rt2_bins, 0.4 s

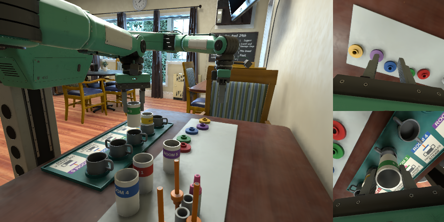R 445 13 144, 0 0 -100, -70 -72 0, 48. L 716 251 158, 0 0 -100, 15 -99 0, 42. Base. Camera 791 -539 326, -36 89 -28, 93 38 2

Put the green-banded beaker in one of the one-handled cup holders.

0 128 127 121 128 128 128 158 128 128 128 128 128 128 158 128 128 128
